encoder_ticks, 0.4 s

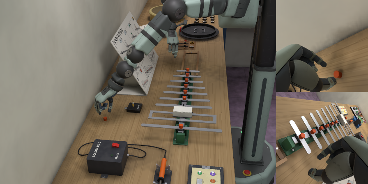R joints 84 9 88 103 52 -1 -103, 333 126 921, 0 0 -100, -26 97 0, 14, tips 12 21 105, 13 58 106, 6 37 62, -9 34 55. L joints 104 36 -4 61 0 -3 -7, 582 541 845, 0 0 -100, -86 -50 0, 16, tips 13 -19 104, 13 -59 106, 6 -36 62, -8 -34 55. Torso joints 767. Base. Camera 195 1688 1638, 18 -84 -51, -98 -18 -5
3002,2151,3048,3224,2642,2040,879,14,12,21,105,13,58,106,6,37,62,-9,34,55,3231,2460,2005,2739,2048,2008,1964,16,13,-19,104,13,-59,106,6,-36,62,-8,-34,55,767,0,0,2048

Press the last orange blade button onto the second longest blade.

3002,2150,3048,3223,2643,2039,879,14,12,21,105,12,58,106,6,37,62,-9,33,55,3206,2458,2013,2722,2044,2011,1969,16,13,-19,104,13,-59,106,6,-36,62,-8,-34,55,767,0,0,2048
